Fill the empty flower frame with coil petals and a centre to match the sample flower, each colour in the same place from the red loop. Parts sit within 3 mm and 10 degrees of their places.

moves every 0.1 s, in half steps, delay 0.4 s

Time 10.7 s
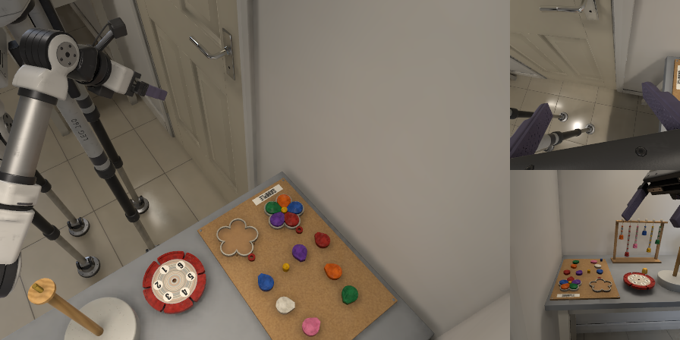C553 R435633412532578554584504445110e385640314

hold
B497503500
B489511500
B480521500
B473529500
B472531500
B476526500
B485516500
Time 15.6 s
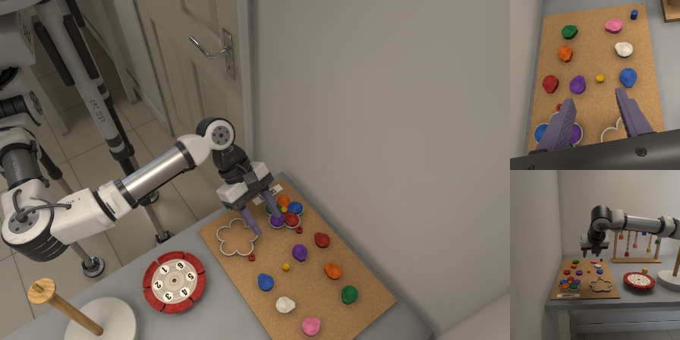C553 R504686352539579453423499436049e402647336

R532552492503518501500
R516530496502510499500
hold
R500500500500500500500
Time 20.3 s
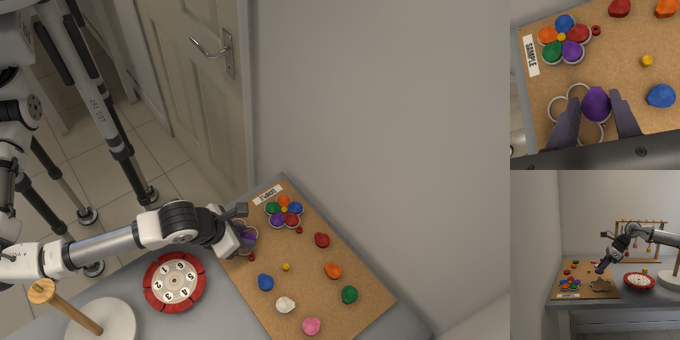C553 R485699354545582535561500421035e370663326

R481526503500464500500
R489516501500482500500
hold
hold
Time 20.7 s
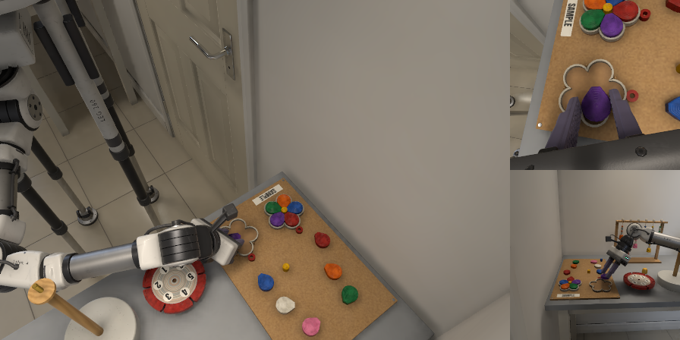C553 R479703355531582549584500446035e371667327

hold
hold
R500502500
R500508500
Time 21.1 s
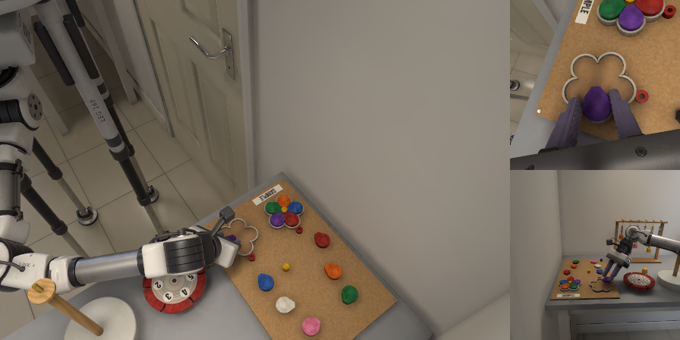C553 R477705355527582551588500453035e372668327

R501512502
R500512500
R500510500
R500510500
R500508500
R500506500
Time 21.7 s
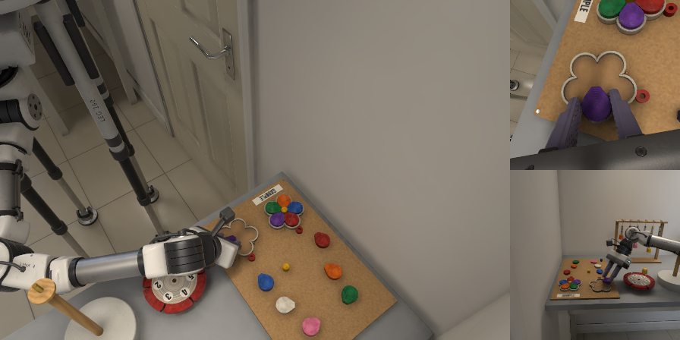C553 R477706356527582551588500453035e372669327

R500506500
R500508500
R499508498
R499506498
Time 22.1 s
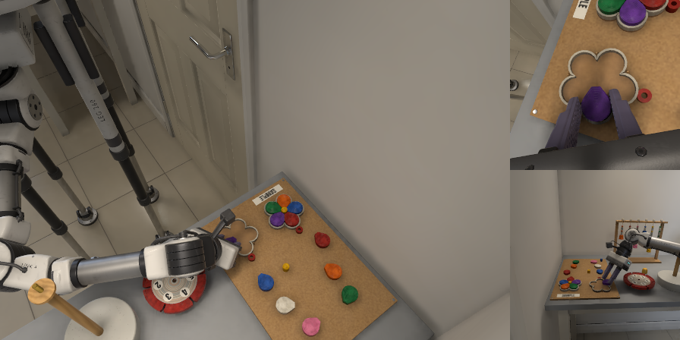C553 R477708356527582551588500453035e372669327

R500502500
hold
hold
R500502500498498501510
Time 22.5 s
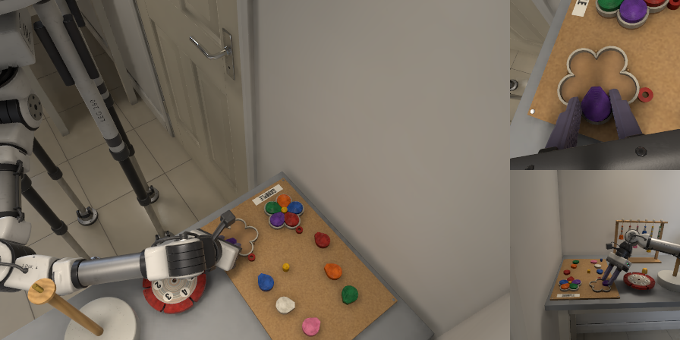C553 R477709355527582551588500453035e371670327

R500502500498498501505
R500502500501500502500
hold
hold
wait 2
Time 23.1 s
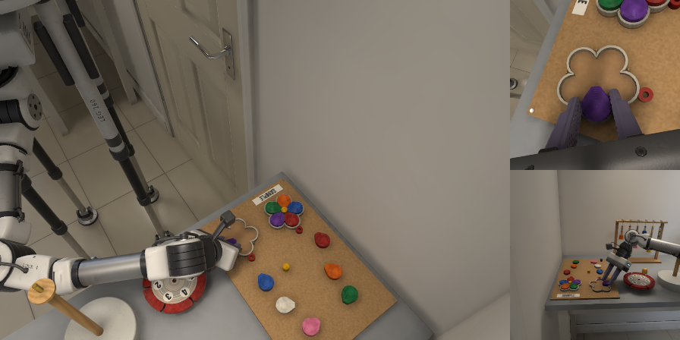C553 R477709355526582551589500454035e372670327

hold
R500480500
R504460498499502498515
R522450491501516497500
R543456480504530498500
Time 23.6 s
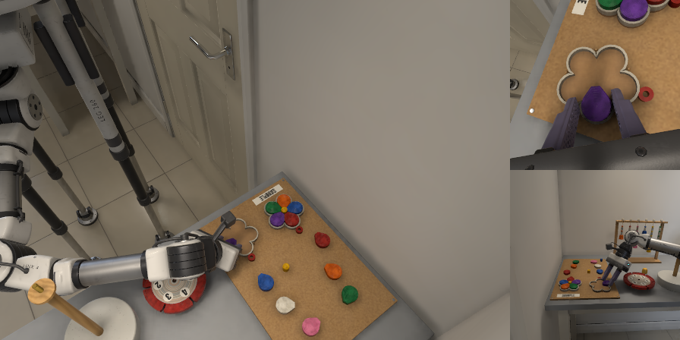C553 R477710355526582551589501454040e372670327

R567466469505544497500
R582472462506552495500
R589478458507556492500
R590484456505558493500
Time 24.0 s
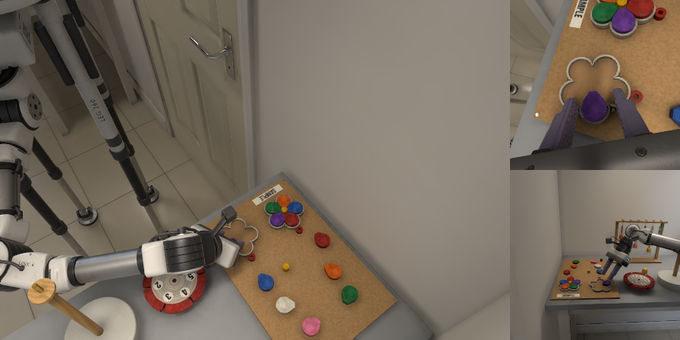C553 R481701353532581549583500445055e373666327

R591490457505558493500e536492508
R590492457503558492500e537490510
R591494457502558490500
R590496456502558490500
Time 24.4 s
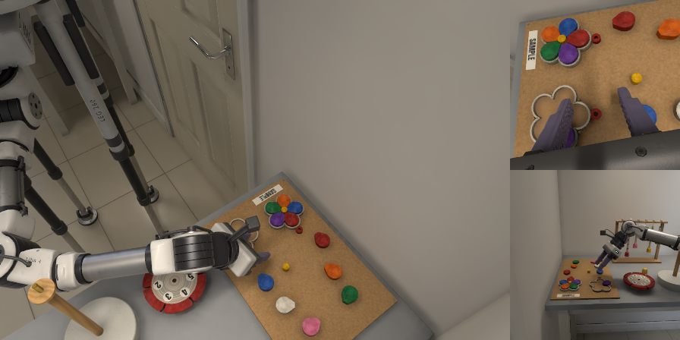C553 R498697345551578536557501418055e379663328

R588504456502558490500
R588510456500558491500
R588514456497558490500
R586518457497558490500
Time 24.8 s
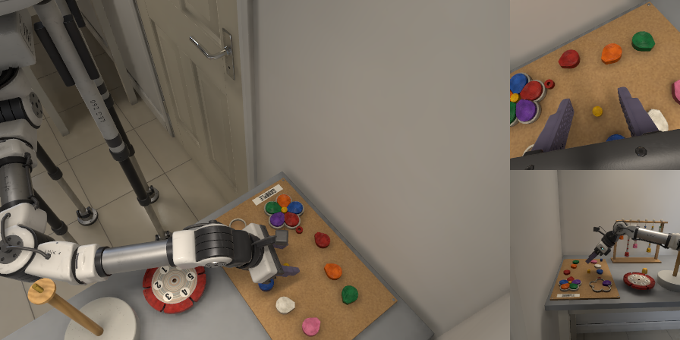C553 R517696337565574515521501402055e388660330

R581524460495558491500
R572528465495556491500
R552528475496546493500
R534526482497534495500
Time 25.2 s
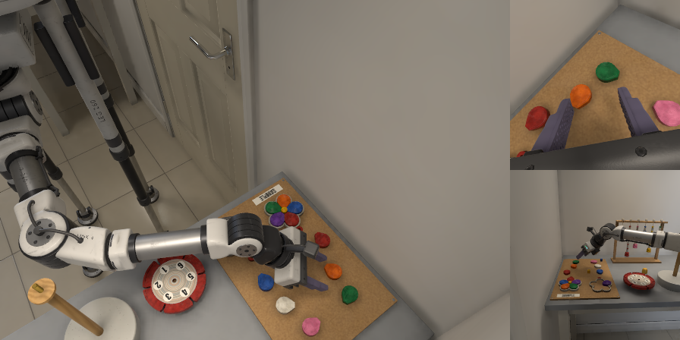C553 R534698328570570487481500402055e403657337

R515516490496518497500
hold
hold
R500500500
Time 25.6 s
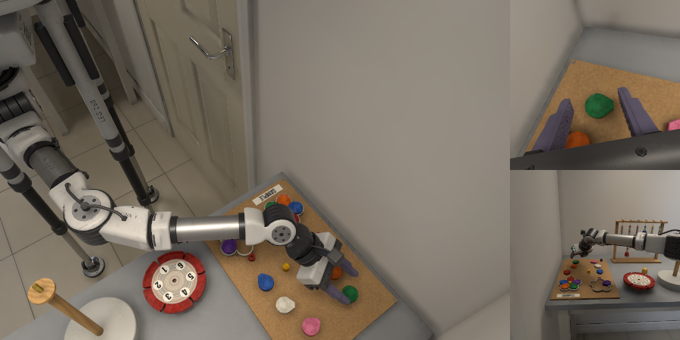C553 R546703322565567464451500413055e417658349

hold
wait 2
R502514499500506500500
R504526498500508500500
R504530500500506500500
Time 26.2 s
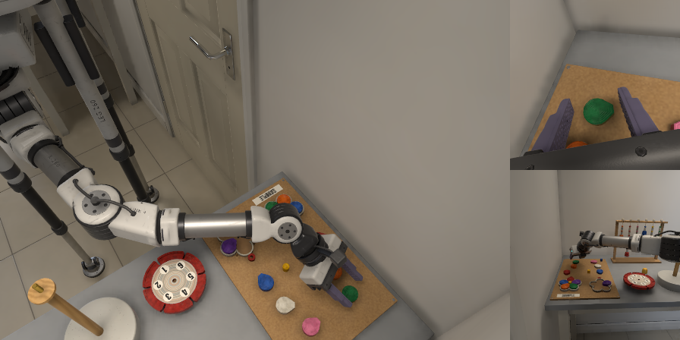C553 R546704322564566461449499414055e418659350

R501524497500504500500
hold
hold
R500500500
R500500500500500500483
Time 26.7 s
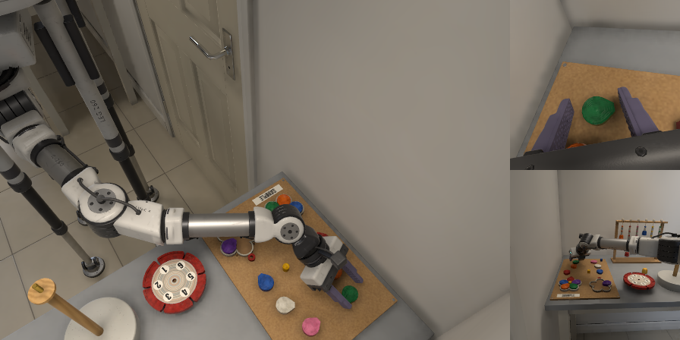C553 R547709322563566459445499416055e420661352

hold
hold
hold
R500500500500500500495
hold
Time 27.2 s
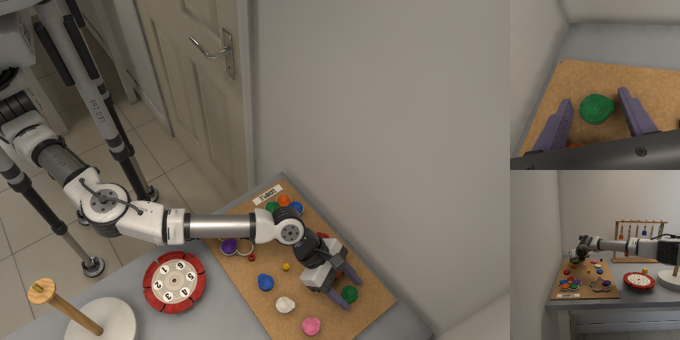C553 R547710322563566458445500417045e420661352

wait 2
R500480500
R496460502500496500500
R480450513500482500500
R458458527500466500500
R434464539500450500500
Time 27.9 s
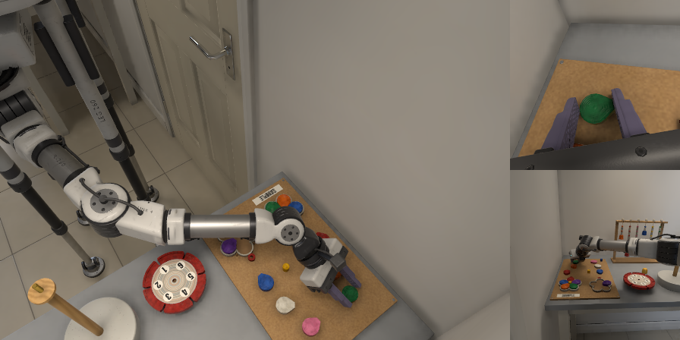C553 R547709322563566458445500417041e420661352

R419470549500442500500
R411476553502436499500
R408484557503436501500
R408488557501436502500
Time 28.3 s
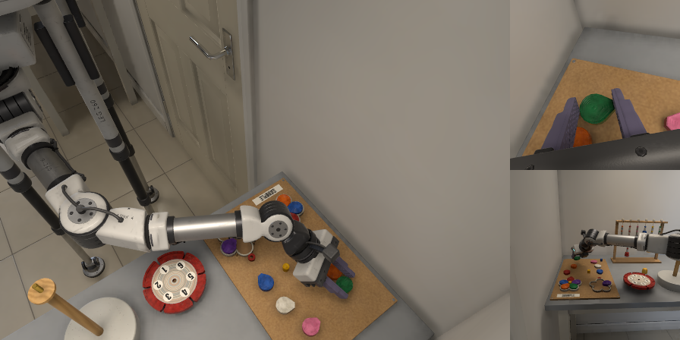C553 R539700326570566472463499407041e408658341

R408492557501434502500
R408494557501434502500
R408498557503434501500
R408504557502434499500
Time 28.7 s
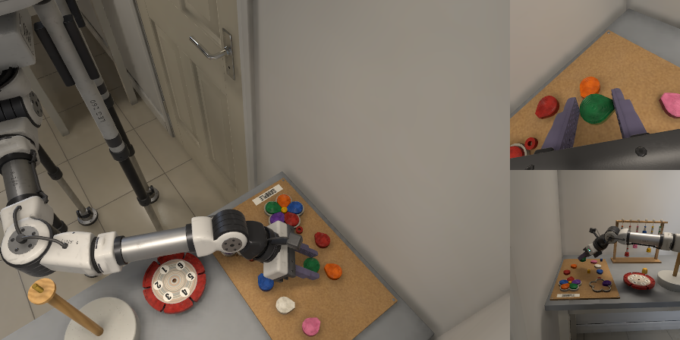C553 R521696338575566503505499400041e387659330

R407510555502434499500
R407516555501434502500
R407520555501436502500
R412528553501436502500
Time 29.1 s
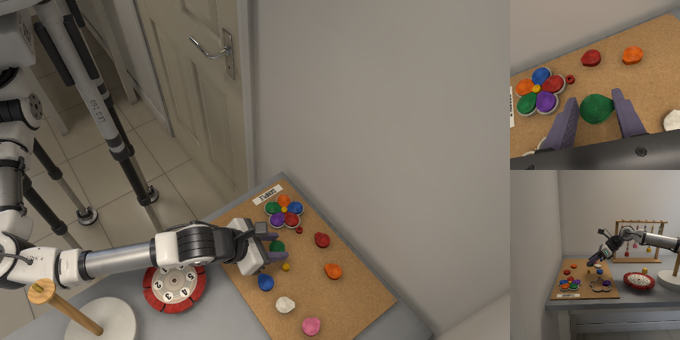C553 R503695349566566536548500412041e374665327

R422530545503438501500
R442530535503448501500
R460528523500462500500
R479518511500478500500
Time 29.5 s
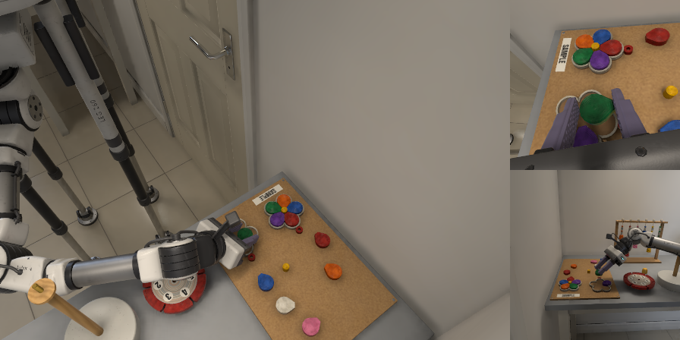C553 R484699359544566561581500441041e369672327

hold
hold
hold
hold
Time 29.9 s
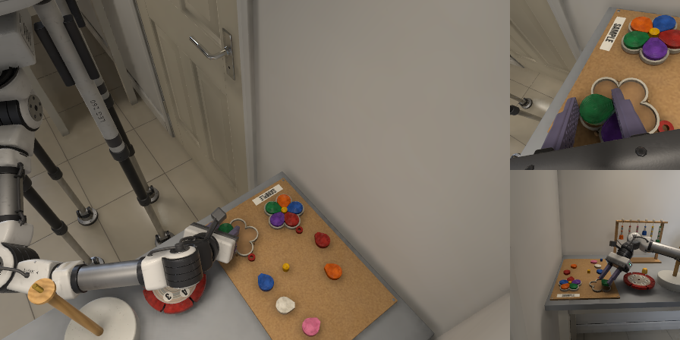C553 R475704364526566571594500466041e370675329

R501504502
R501508502
R499512503
R500512500
R500510500
R502508499
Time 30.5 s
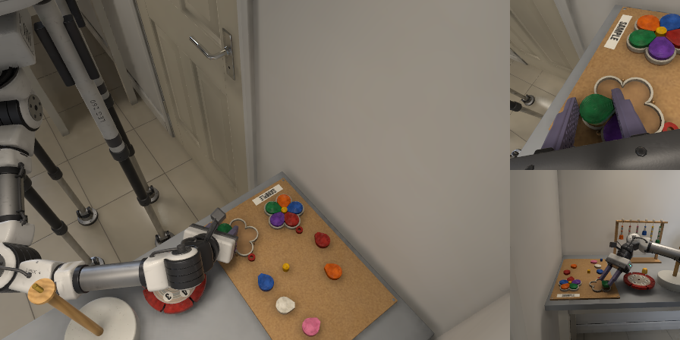C553 R475705365525565571594500467041e371676329

R500506500
R500506500
R500506500
R500510500
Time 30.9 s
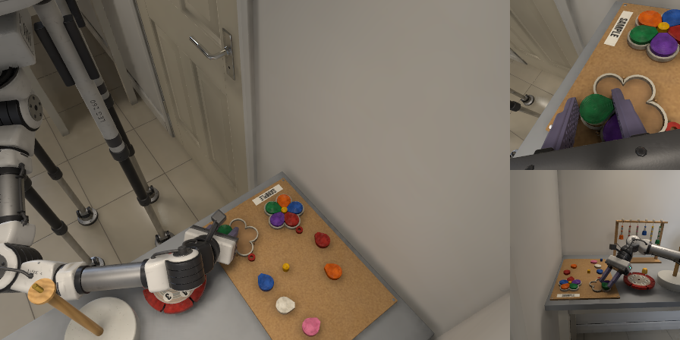C553 R475707365525565571594500467041e370677329

R500510500
hold
hold
R499502498498500501510
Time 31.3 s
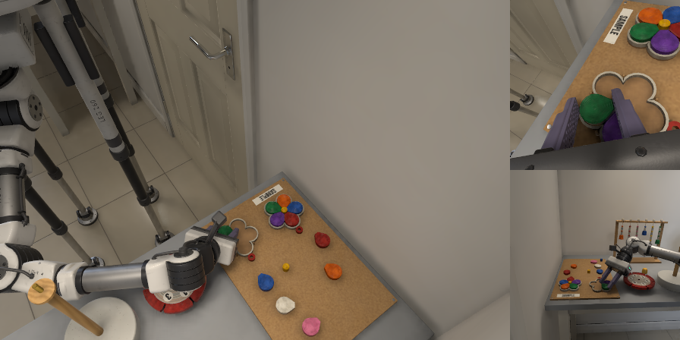C553 R475708365525565571594500467041e371678329

R499502498498500501505
hold
R500502500
hold
hold
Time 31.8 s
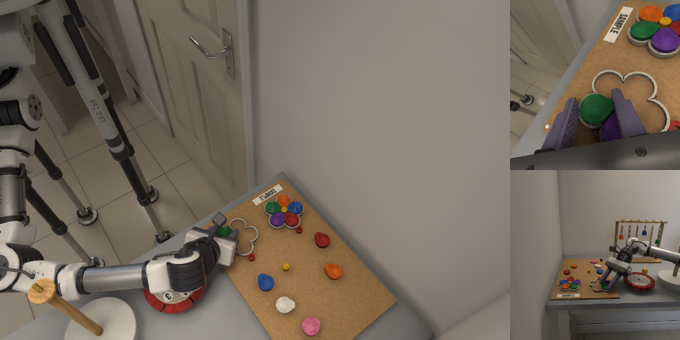C553 R475709365525566571594500466041e371678329

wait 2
R500480500
R502460499500502500504
R519452493500518500500
R537458485500534500500
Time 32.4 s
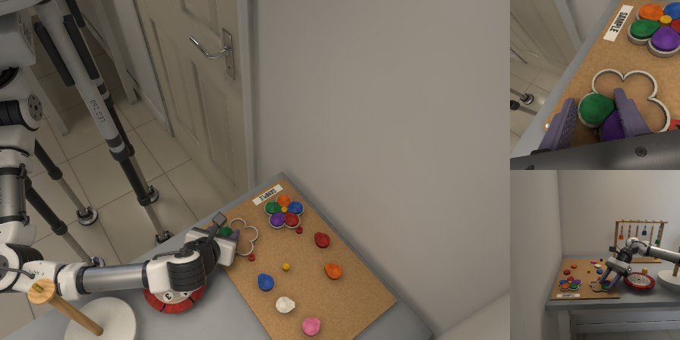C553 R475709365525566571594500466046e370678329

R556468478500550500500
R567474469500560500500
R574480468502564499500
R575484467501564497500e504478495
